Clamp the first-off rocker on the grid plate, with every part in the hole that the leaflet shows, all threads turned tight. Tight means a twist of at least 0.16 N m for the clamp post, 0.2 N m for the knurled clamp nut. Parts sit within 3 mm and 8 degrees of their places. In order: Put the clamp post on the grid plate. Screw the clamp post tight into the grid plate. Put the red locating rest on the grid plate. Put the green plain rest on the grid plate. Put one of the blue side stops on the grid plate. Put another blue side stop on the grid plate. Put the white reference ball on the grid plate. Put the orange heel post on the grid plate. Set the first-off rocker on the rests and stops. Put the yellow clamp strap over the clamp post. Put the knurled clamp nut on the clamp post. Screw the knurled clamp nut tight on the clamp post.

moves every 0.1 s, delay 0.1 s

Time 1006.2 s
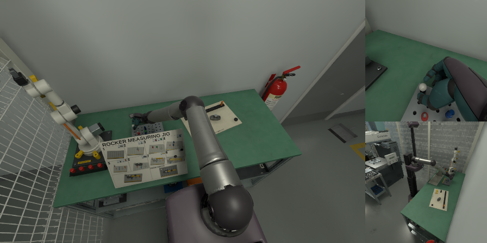C554 R419715400448583481466500594017t515525624i515569625m507544574r490540566l478539560e514615348 E489553

R543484511500505500500t500498500
R558491515500509500500
R563495516500513500500
R564498516500516500500
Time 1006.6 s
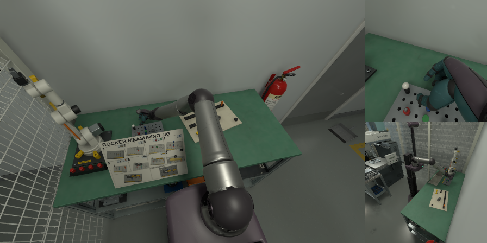C554 R436711405446583486475500597019t515523624i515570625m507544574r490540566l478539560e523607349 E489553

R564499516500518500500
R565499516500519500500
R565499516500520500500e510481497
R565499516500520500500e509484497
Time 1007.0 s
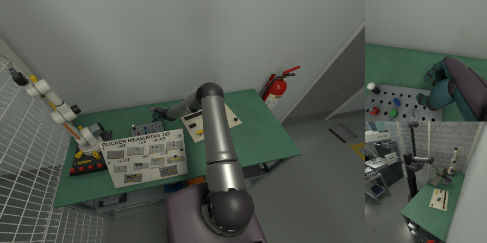C554 R458711411444583499497500600019t515523624i515570625m507544574r490540566l478539560e529600348 E489553

R564499516500520500500e509486497
R564500516500519500500e510488497
R563499516500519500500
R563500516500519500500
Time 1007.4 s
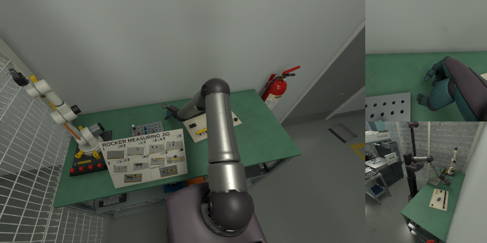C554 R480712418445583511521500598019t515523624i515570625m507544574r490540566l478539560e533595347 E489553

R563499516500520500500
R563499516500520500500
R563499516500520500500
R564500516500519500500
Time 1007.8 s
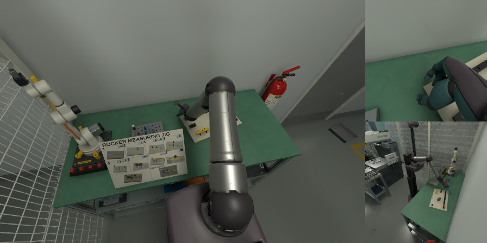C554 R502711424449583524544501590019t515523624i515570625m507544574r490540566l478539560e536593347 E489553

R563500516500519500500
R563500516500519500500
R562499516500520500500
R562499516501520499500
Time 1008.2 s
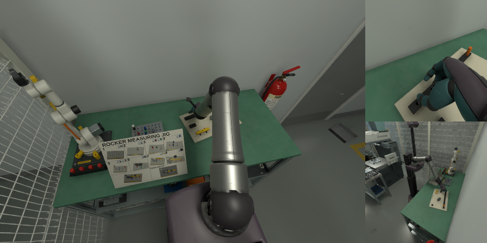C554 R524712431456582535563501578019t515523624i515570625m507544574r490540566l478539560e539594347 E489553

R562499516501520499500
R562499516500520499500
R562499517500520500500
R562499517500520500500
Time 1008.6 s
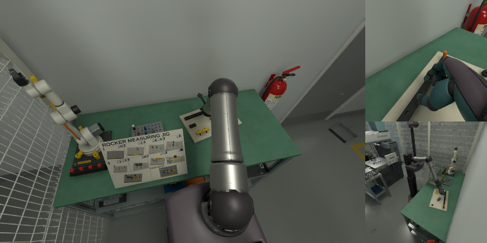C554 R546712438466583545580501560019t515523624i515570625m507544574r490540566l478539560e537597348 E489553

R562500516500519500500
R562500517500518499500
R562502518500517499500
R556505521501513499500
